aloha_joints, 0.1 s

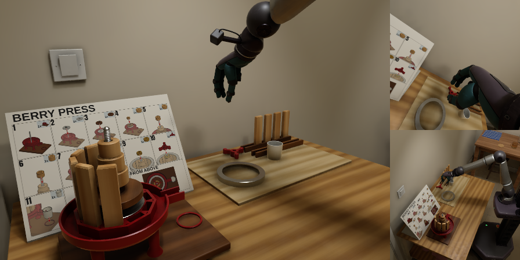R joints 24 28 20 96 -60 22 65, 645 -115 267, 14 -6 -99, 90 -41 15, 26, tips 15 26 124, 23 67 125, 7 68 125, -10 40 66, -21 39 59. Torso joints 695. Base. Camera 187 526 402, 64 -71 -29, -75 -66 -3
[0.427, 0.486, 0.352, 1.674, -1.054, 0.386, 1.133, 0.27, 0.015, 0.026, 0.124, 0.023, 0.067, 0.125, 0.007, 0.068, 0.125, -0.010, 0.040, 0.066, -0.021, 0.039, 0.059, 0.695, 0.000, 0.000, 0.000]

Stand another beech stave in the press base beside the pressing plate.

[0.582, 0.573, 0.397, 1.605, -1.004, 0.303, 0.943, 0.27, 0.015, 0.026, 0.124, 0.024, 0.067, 0.125, 0.007, 0.069, 0.125, -0.010, 0.040, 0.066, -0.021, 0.039, 0.059, 0.695, 0.000, 0.000, 0.000]
